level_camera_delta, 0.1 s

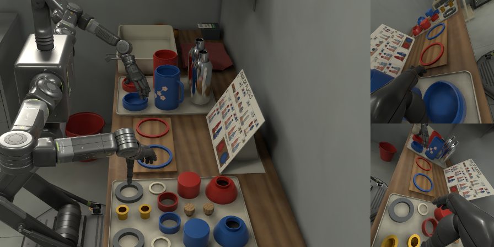R -125 988 1145, 0 100 0, 34 0 94, 96, tips 15 -12 123, 21 106 124, 4 106 125, -13 107 122, -28 104 102. L -209 1104 1860, 0 100 0, -58 0 81, 96, tips 15 36 107, 21 -129 107, 4 -130 109, -12 -130 105, -30 -122 87. Base. Camera 1181, 2 57 82, 100 -4 0

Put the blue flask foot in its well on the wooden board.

R500500500 L500516499t500496505i500504504m500504504r500503503l501502502 B500500500
